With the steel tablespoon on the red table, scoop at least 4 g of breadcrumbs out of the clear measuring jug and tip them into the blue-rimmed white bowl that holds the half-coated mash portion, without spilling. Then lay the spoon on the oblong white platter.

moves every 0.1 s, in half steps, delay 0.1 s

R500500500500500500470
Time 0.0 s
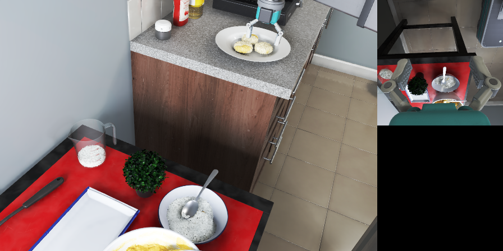C541 R558607470500600500590500456070e574558450

R499500498500502500500
R498500496498506501500
R495500491496516502500
R492500486494524506500
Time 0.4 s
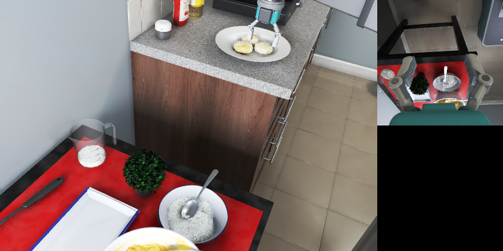C541 R557607469499600499587500451052e574558450

R488498479492534507500
R486498474488544507500
R483498468485552506500
R481496465482558505500
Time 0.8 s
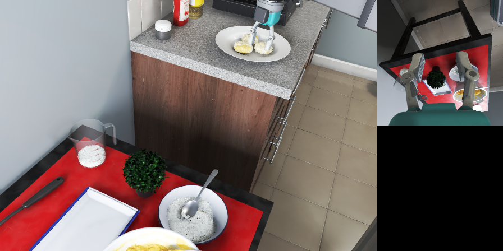C541 R555607465494600493572499431040e574558449

R481494460480562504500
R480494459477564504500
R479492461476564502500
R479490461475562500500
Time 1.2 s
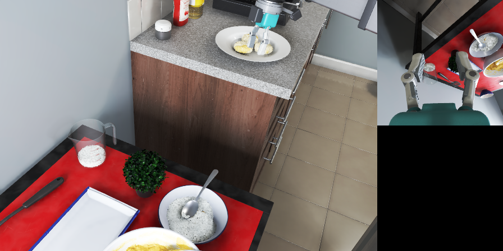C541 R550606456486597483534488407040e574558446

R481490462472562499500
R483490461470562496500
R481488462469560494500
R481486462468560492500
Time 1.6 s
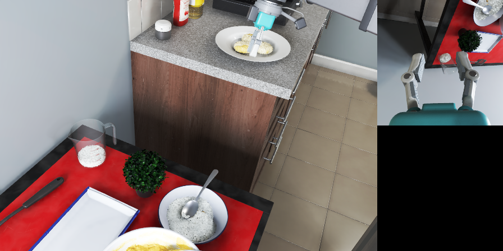C541 R546604448477593472489469406040e574558443

R483484461467560491500
R484484463466558489500
R484484463464556488500
R484482463463554486500
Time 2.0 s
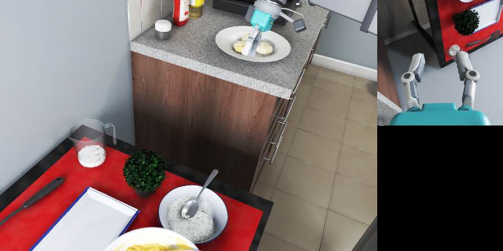C541 R542600439468586460445449434040e575558439

R484480463462554485500
R486480462461552483500
R487480464459550479500
R488478466456550478500
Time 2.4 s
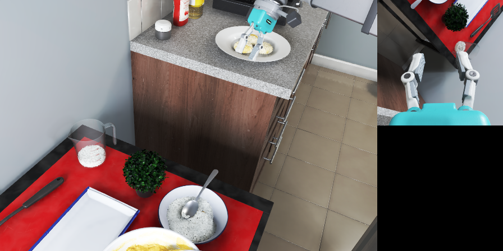C541 R540597432462579452422445470040e575558437

R488478466456548478500
R490476465457546476500
R490476465456544474500
R491474466455542472500
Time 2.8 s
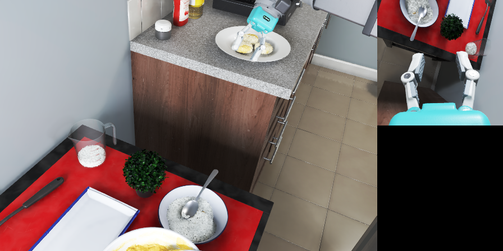C541 R537591424456568441411460521040e575558434

R493476470456538474500
R494476473460532474500
R495480478467526477500
R497484481472520481500
